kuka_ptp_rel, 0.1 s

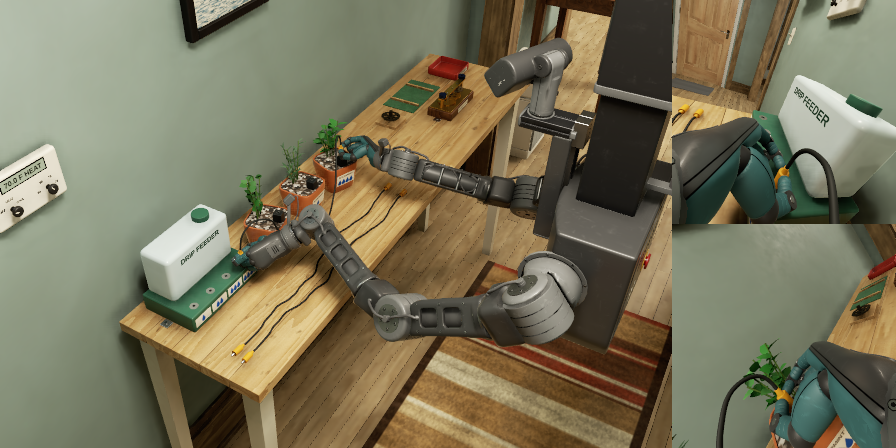R joints 35 25 -29 82 -19 -44 135, 782 -273 126, 88 40 -26, 42 -91 2, 2, tips 20 34 106, 19 56 107, 7 45 62, -11 43 56. L joints 51 0 -35 53 -35 -78 143, 792 189 69, 83 4 -56, 5 -100 -1, 3, tips 18 -34 106, 19 -58 108, 7 -45 62, -10 -43 56. Torso joints 305. Base. Camera -135 1182 1239, 42 -66 -63, -85 -53 -2

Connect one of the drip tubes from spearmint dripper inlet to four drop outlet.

R: GRIP(0.0)
L: GRIP(0.1)
L: SET_thumb({thumb_x 0.8, thumb_y -2.0, thumb_z -2.0})
L: SET_index({index_x 0.5, index_y 1.0, index_z -2.0})
